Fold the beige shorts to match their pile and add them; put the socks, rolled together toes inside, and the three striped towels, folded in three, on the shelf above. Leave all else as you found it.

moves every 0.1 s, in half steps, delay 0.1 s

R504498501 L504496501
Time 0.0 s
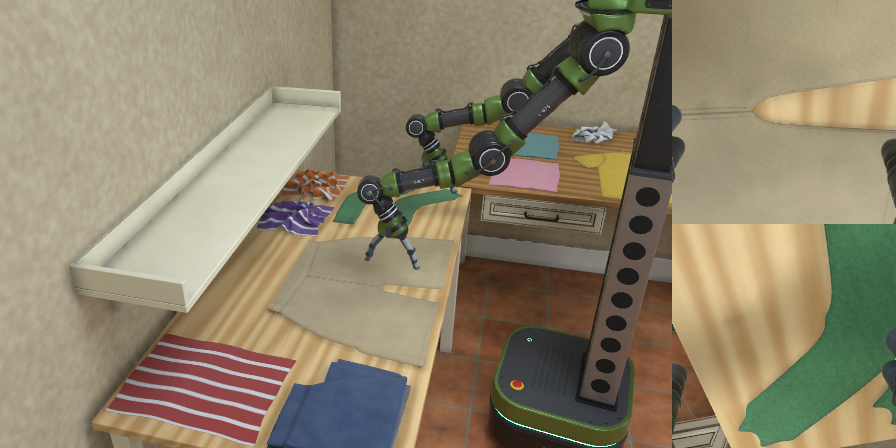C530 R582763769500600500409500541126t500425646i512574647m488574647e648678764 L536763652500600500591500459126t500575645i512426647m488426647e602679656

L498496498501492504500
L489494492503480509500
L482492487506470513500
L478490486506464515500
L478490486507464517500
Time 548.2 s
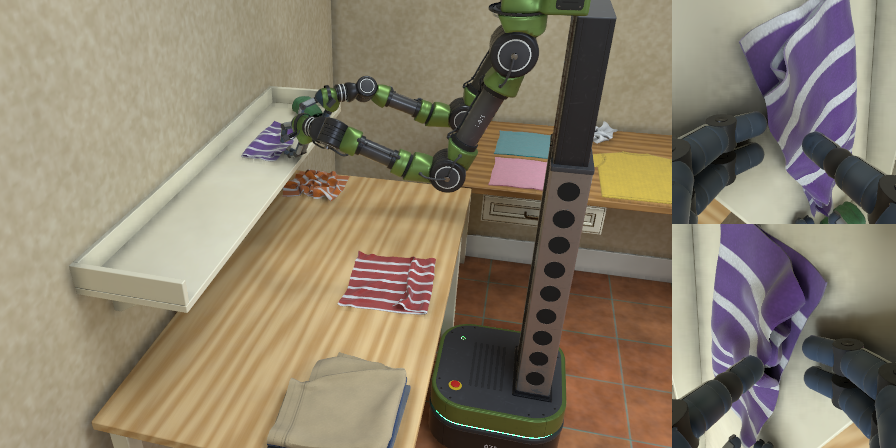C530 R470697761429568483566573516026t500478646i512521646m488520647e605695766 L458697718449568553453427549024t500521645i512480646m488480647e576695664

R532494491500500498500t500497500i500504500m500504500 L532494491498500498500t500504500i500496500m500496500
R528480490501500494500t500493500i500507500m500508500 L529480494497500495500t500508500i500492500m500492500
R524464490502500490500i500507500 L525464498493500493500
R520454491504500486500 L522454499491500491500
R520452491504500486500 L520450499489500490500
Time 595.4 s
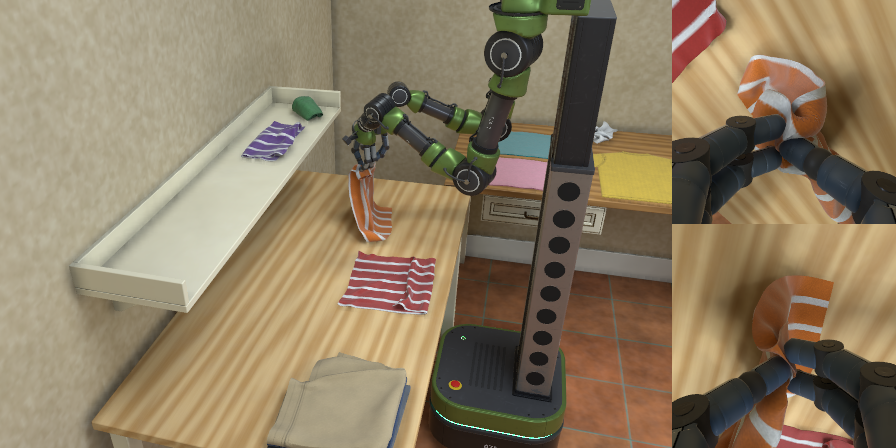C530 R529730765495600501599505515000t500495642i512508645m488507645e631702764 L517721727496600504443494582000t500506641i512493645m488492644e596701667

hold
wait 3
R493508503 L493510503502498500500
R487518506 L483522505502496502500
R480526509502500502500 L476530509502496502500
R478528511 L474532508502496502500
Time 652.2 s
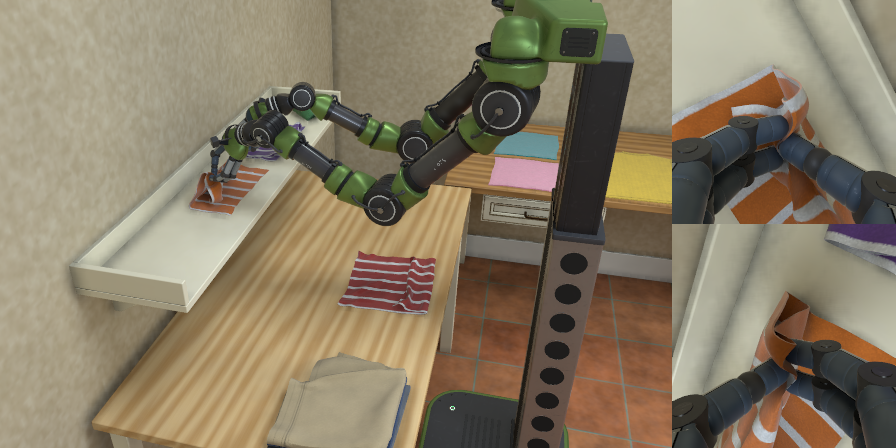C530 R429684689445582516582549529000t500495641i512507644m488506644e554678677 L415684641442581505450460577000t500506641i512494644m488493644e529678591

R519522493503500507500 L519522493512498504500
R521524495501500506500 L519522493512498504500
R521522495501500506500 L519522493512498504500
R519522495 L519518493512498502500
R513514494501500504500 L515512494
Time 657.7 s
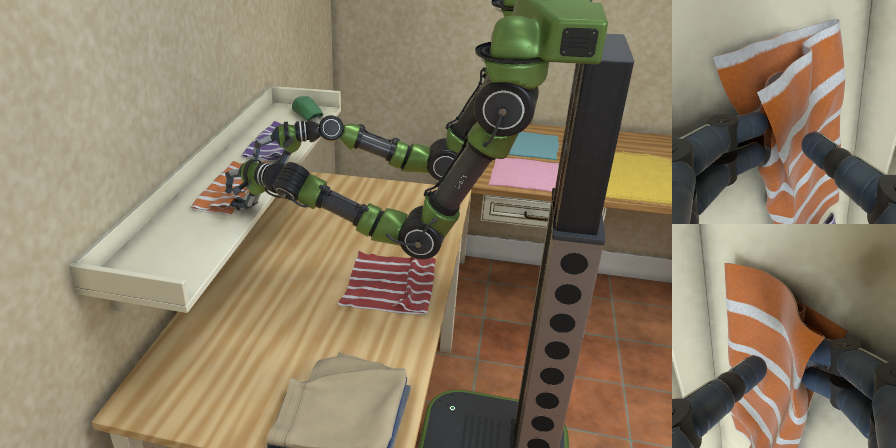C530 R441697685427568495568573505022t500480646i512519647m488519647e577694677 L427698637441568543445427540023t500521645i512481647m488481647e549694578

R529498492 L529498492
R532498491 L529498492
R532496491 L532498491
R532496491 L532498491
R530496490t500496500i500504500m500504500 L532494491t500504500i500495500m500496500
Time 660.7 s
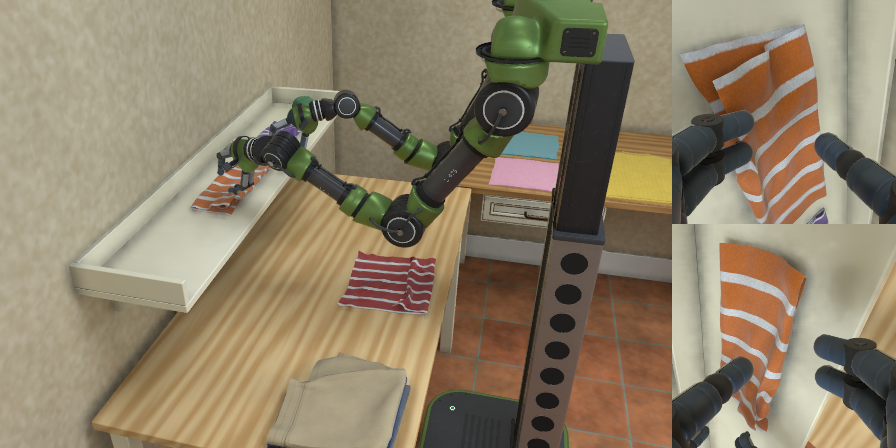C530 R456684680437578496577563506040t500471646i512528647m488528647e579695675 L423686638449578537437437546040t500529645i512472647m488472647e538688582

L473510506
L488504502
hold
hold
hold
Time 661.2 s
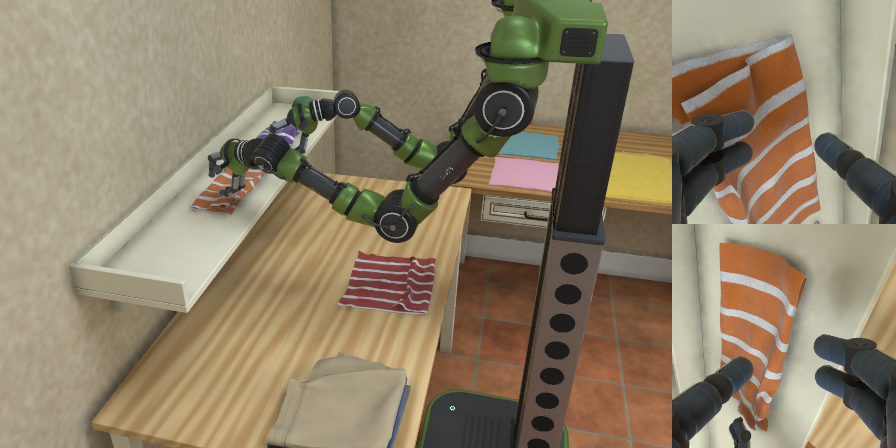C530 R455684680437578496577563506040t500471646i512528647m488528647e579695675 L418687638449578537437437546040t500529645i512472647m488472647e534685583

hold
L502504500
L502508500
L504512501
L504512499
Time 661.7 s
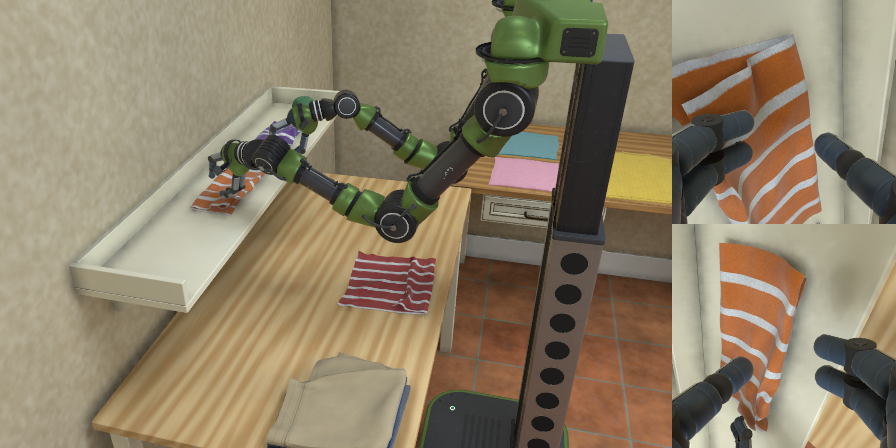C530 R455684680437578496577563506040t500471646i512528647m488528647e579695675 L418689639449578537437437546040t500529645i512472647m488472647e535685583

L504512499
L502512498
L502512500
L502512500502500500500
L504512501
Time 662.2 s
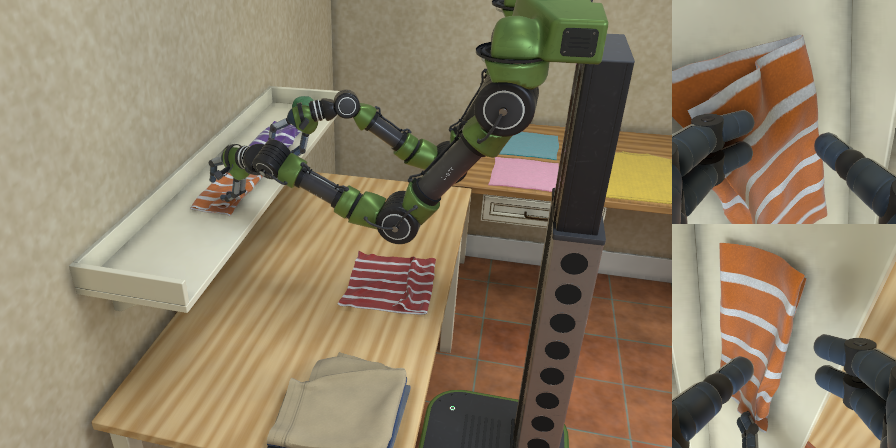C530 R455684680437578496577563506040t500471646i512528647m488528647e579695675 L418691639449578537437437546040t500529645i512472647m488472647e535686583

L504512499
L502512500
L502510500
L502512500
L504512501
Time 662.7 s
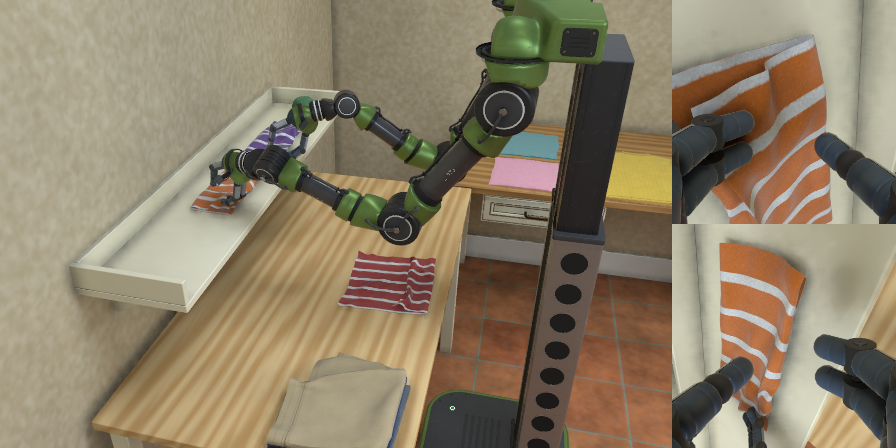C530 R455684680437578496577563506040t500471646i512528647m488528647e579695675 L418695639449577537437437545040t500529645i512472647m488472647e536686582

L502512500
L502508500
hold
hold
hold
L504484499
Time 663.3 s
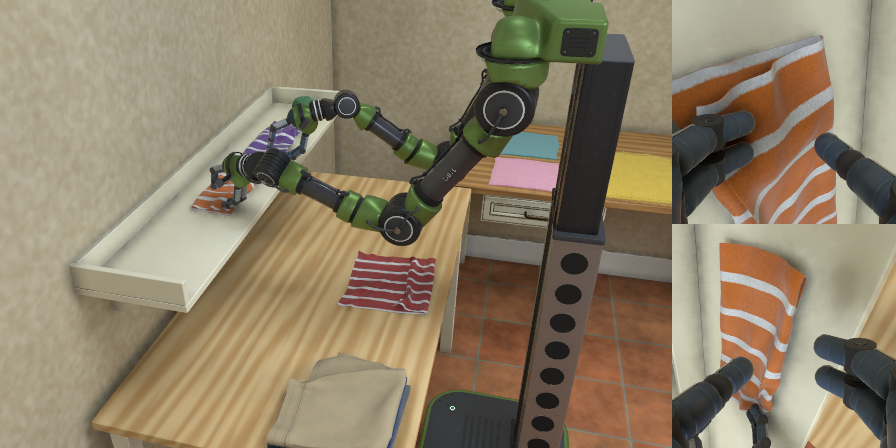C530 R455684680437578496577563506040t500471646i512528647m488528647e579695675 L418697639449577537437437546040t500529645i512473646m488473646e537687582

L504468499500500498500
L504456499i500499500
L504452499t500502500i500497500m500497500
L512454498498502500500
L519456495498502498500t500502500
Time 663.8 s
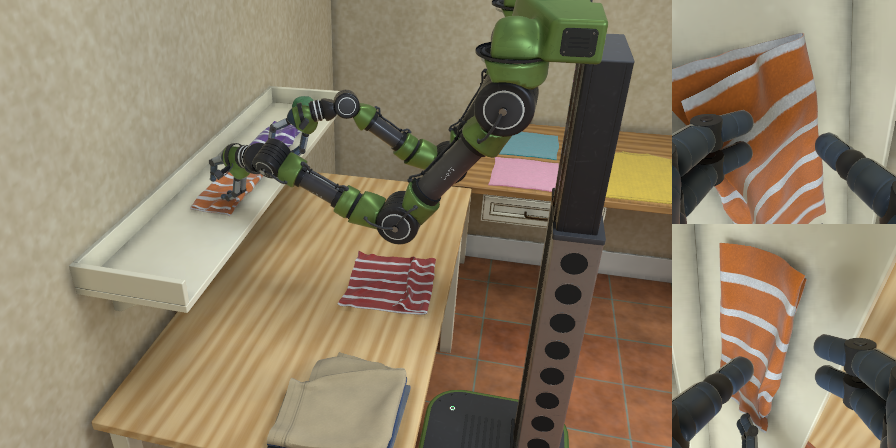C530 R455684680437578496577563506040t500471646i512528647m488528647e579695675 L418690638450578537437437546042t500530646i512471647m488471647e535686583

L523460493498504498500
L526460492498504498500
L526460492496504497500
L523464493497504495500
L517474495
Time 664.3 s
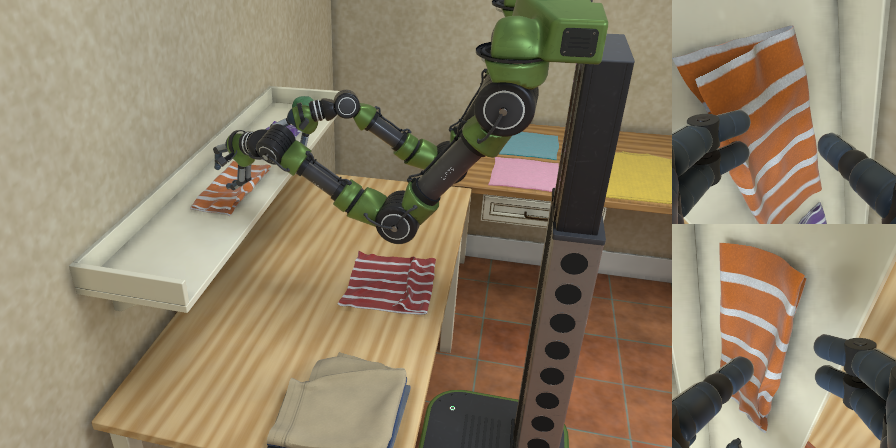C530 R455684680437578496577563506040t500471646i512528647m488528647e579695675 L423681637452579537437439548045t500531645i512470647m488470647e535685582

hold
hold
hold
R505492531
R506488564500502498500
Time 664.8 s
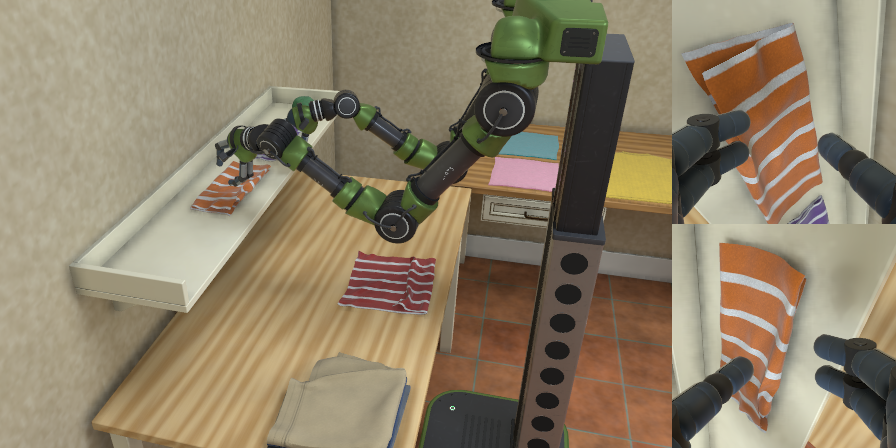C530 R455684680437578496577563506040t500471646i512528647m488528647e579695675 L425679636453580537437440549045t500531645i512470647m488470647e534685582

R509484588
R508484592498502498500
R508484594
R508482592500504500500
R508484592500504498500
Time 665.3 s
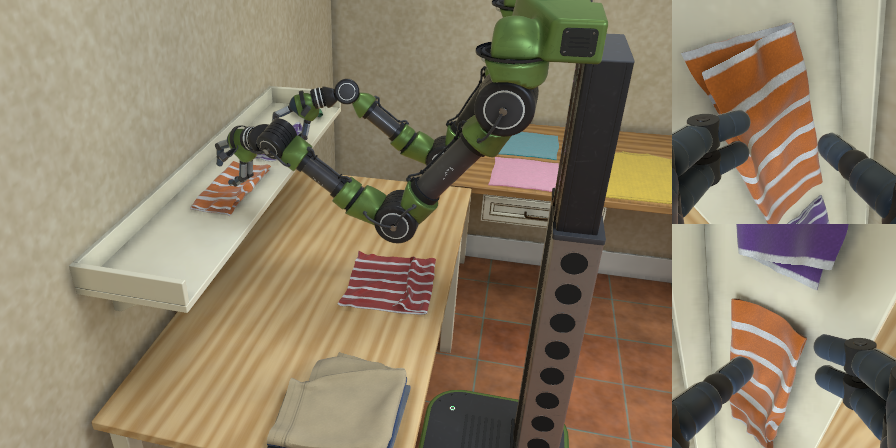C530 R457680702438578496578562504040t500471646i512528647m488528647e576693683 L425679637453580537437440549045t500531645i512470647m488470647e534685582

R508484590500504498500
R508488592
R508494592500504498500 L502498500
R506498594
R506498594500504498500
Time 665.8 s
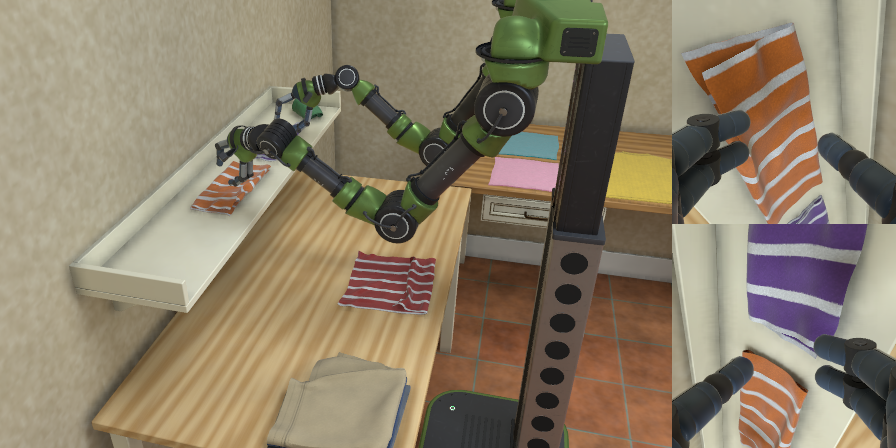C530 R458679723439579498579561502040t500471646i512528647m488528647e573689692 L425679637453580537437440549045t500531645i512470647m488470647e534685582

R506496594500504498500
R506498592500504498500
R506498592500504498500
R506498592500504498500
R506498592500504498500
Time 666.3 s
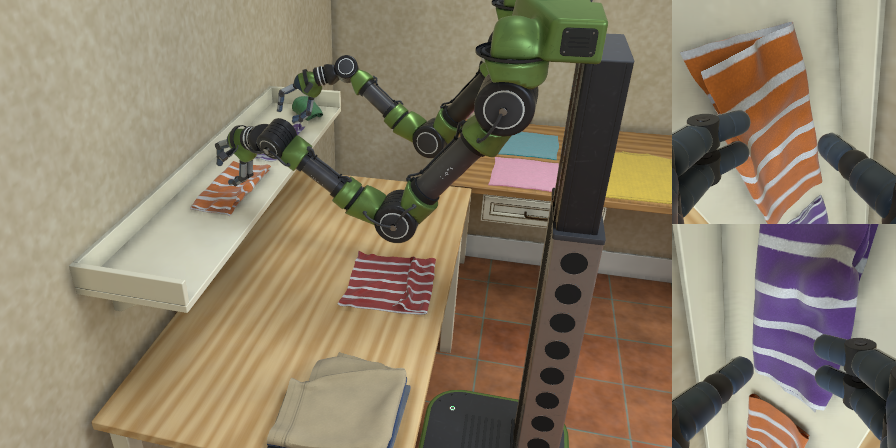C530 R459679742440580499580560500040t500471646i512528647m488528647e571686700 L425679637453580537437440549045t500531645i512470647m488470647e534685583

R505498588
R505498561
hold
hold
hold
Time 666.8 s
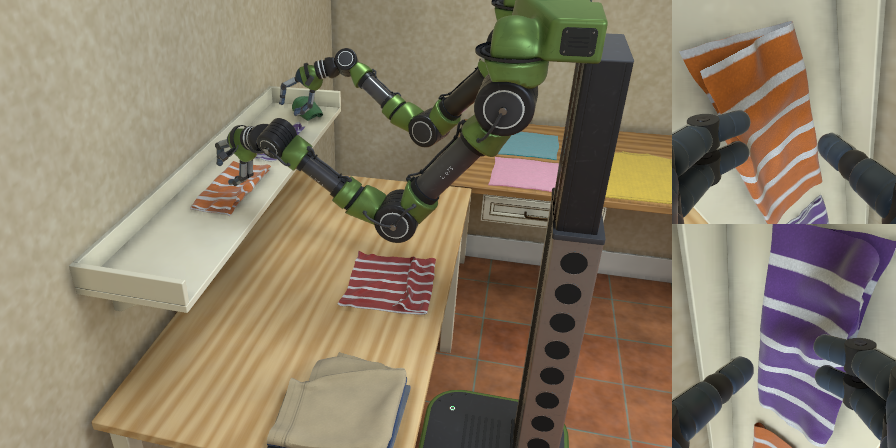C530 R459679757441581500581559499040t500471646i512528647m488528647e569681708 L425679637453580537437440549045t500531645i512470647m488470647e534685583

hold
hold
hold
R501498496 L502498498
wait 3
R488512500
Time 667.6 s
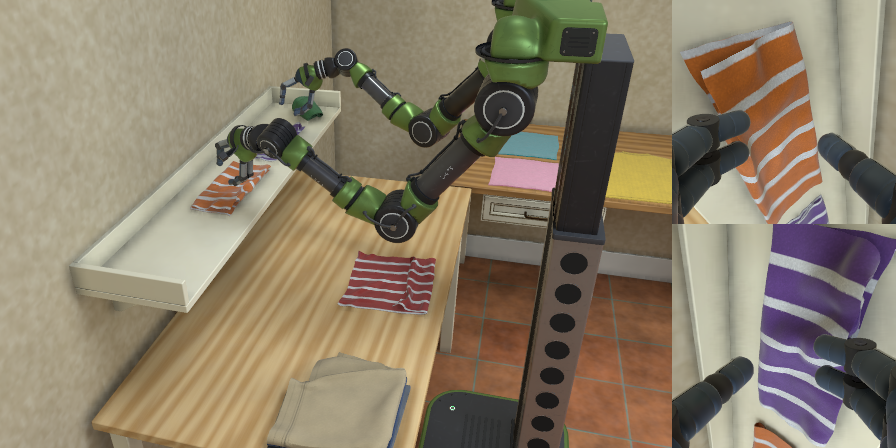C530 R459679756441581500581559499040t500471646i512528647m488528647e569681708 L425678637453580537437440549045t500531645i512470647m488470647e534685583

R473526502502502498500
R463538504
R465538505
R477526503
R490510498
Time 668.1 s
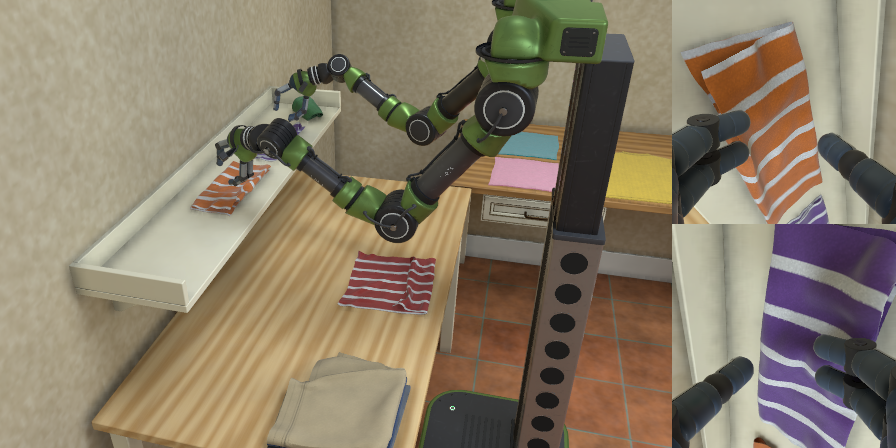C530 R453685757442581501581558498040t500471646i512528647m488528647e566679708 L425679637453580537437440549045t500531645i512470647m488470647e534685583

hold
hold
hold
hold
R502504498
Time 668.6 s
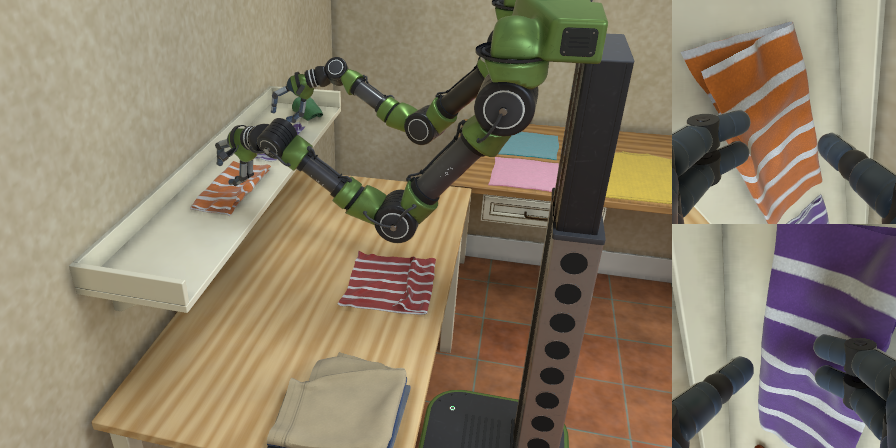C530 R452686757442581502581558498040t500471646i512528647m488528647e565678708 L425678637453580537437440549045t500531645i512470647m488470647e534685582

R502508498
R502510498
R502510498
R502512498
R503512496
